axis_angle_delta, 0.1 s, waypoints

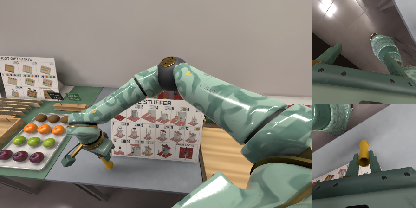R 409 33 126, 0 1 -100, 76 65 1, 25. L 301 443 342, 1 0 -100, 0 -100 0, 110. Base. Camera 116 -40 626, 63 -36 -69, -49 -87 0

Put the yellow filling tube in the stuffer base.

right position: 0.3 -1.1 2.8; rotation: -0.23 0.82 -0.52 0.2; gripper: 1.5
left position: 0.0 -0.1 0.1; rotation: 0.65 0.75 0.13 0.4
base: -0.1 0.0 0.0
